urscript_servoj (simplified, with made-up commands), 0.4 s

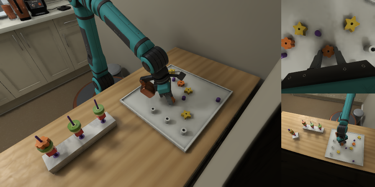R joints -4 -1 115 16 51 132, 669 86 25, 25 23 -94, 68 -73 0, 38. Camera 974 -306 540, -58 42 -70, 63 77 -6
servoj([-0.0620, -0.0255, 2.0092, 0.2807, 0.8986, 2.3047])
rq_move(167)

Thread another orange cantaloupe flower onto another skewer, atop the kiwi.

servoj([-0.0612, -0.0258, 2.0087, 0.2804, 0.9011, 2.3048])
rq_move(181)
